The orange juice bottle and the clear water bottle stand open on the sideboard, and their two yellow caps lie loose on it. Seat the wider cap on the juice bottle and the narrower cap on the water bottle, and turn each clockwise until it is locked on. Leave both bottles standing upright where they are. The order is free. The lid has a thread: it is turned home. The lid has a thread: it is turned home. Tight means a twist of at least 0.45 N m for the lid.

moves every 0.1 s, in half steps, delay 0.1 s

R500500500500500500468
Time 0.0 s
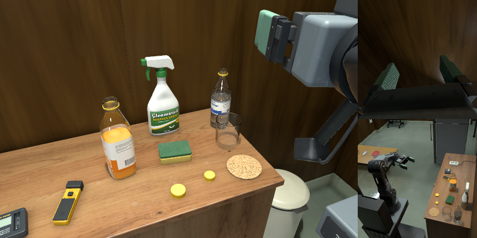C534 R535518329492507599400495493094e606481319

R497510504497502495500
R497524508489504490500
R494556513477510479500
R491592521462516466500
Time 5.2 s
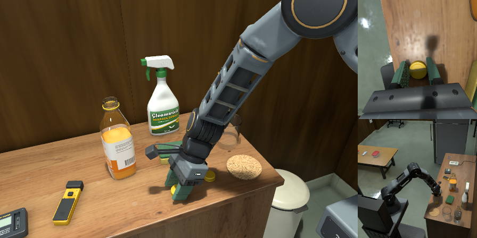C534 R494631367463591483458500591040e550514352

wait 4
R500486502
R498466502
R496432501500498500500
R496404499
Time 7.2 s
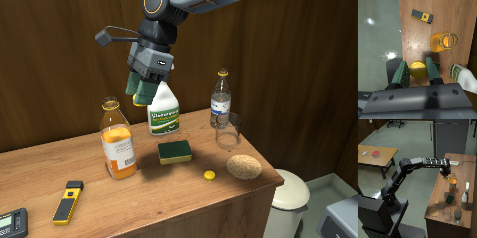C534 R472567379466592479448500586039e559501346

R422510539
R439510530
R463508517
R481506507
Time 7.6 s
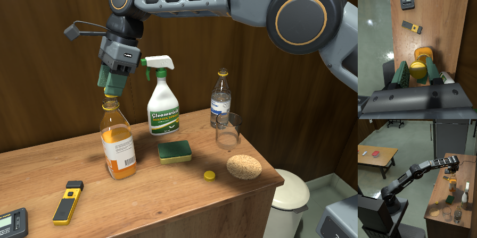C534 R457567387466592478447500585039e545522354

hold
hold
hold
hold
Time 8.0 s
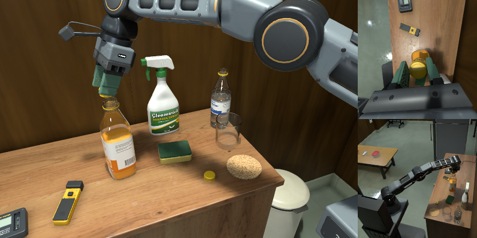C534 R453568389465591478447500585039e542527355

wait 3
R501504504495500507500
R505510507490500517500
R505512507484500524500
R505512505484500524500
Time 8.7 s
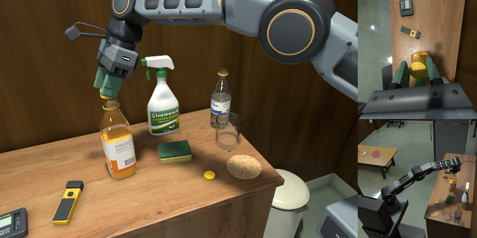C534 R454569390458587474447500585039e544524356

R502514502490502517500
R502512502
R498506498502500498500
R495504495505498493500
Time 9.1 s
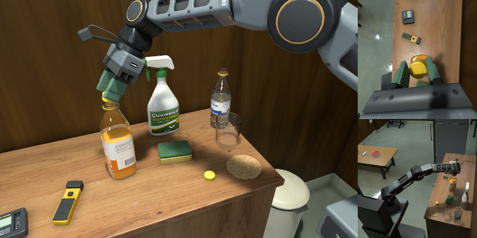C534 R454572390450581469447500585039e548521357

R495506495510498483500
R496508497514500476500
R498510500513500478500
R500510500510500485500
